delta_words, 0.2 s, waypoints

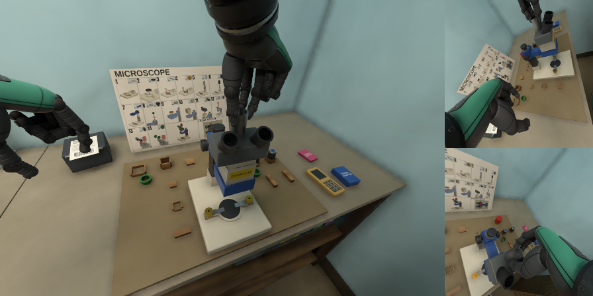R 37 126 263, -2 100 2, 53 -1 85, 22, tips 15 28 124, 24 66 125, 6 64 125, -10 41 56, -22 41 51. L -239 178 195, -1 100 0, -56 0 -83, 34, tips 15 -13 124, 15 -80 126, 6 -44 74, -10 -40 66, -21 -39 59. Base. Head -14 26. Camera 439, 3 61 79, 100 -5 0

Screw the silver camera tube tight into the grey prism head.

R left 2 cw 15 close 1t500499500i500501500m500501500r500499500l501499501 L right 0 open 1t500500500i500500500m500500500r500500499l500500500 B500500500 E500500
